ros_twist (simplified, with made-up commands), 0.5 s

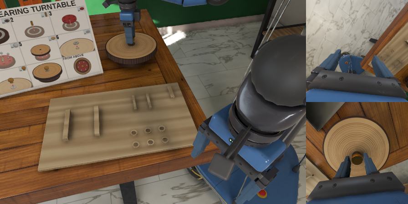R 359 -523 95, -1 0 -100, -63 -78 1, 41. L 553 158 211, 10 -9 -99, 9 -99 10, 94. Base. Camera 760 265 584, -38 -60 -70, -84 55 -1

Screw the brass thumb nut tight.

right_twist: {linear: {x: 0.000, y: 0.000, z: -0.001}, angular: {x: 0.00, y: 0.00, z: 0.95}}
right_gripper: {position: 0.041}
left_twist: {linear: {x: 0.000, y: 0.000, z: 0.000}, angular: {x: 0.00, y: 0.00, z: 0.00}}
left_gripper: {position: 0.094}
cmd_vel: {linear: {x: 0.000, y: 0.000}, angular: {z: 0.000}}
